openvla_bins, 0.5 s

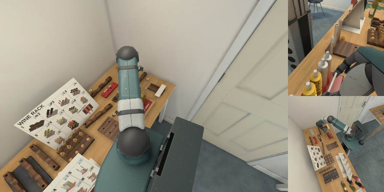R -48 -21 972, 49 65 57, -54 75 -39, 25, tips 16 19 124, 15 72 125, 6 45 63. Base. Head -65 55. Camera 940, 0 -58 -82

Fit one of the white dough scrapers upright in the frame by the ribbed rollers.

127 126 125 128 128 128 25 128 128 128 128 128 128 128 128 128 128 128 128 128 128
